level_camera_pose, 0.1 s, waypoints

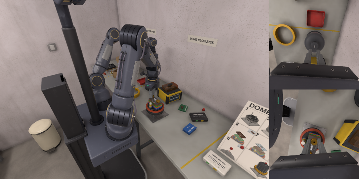R 89 539 754, -1 100 0, 59 0 81, 24. L 119 479 1084, 0 100 0, 86 0 51, 16. Base. Camera 1548, -4 54 84, 100 7 0
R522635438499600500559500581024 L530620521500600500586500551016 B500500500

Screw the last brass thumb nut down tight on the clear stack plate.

R522635438500600501598500521001 L530620521500600500585500552016
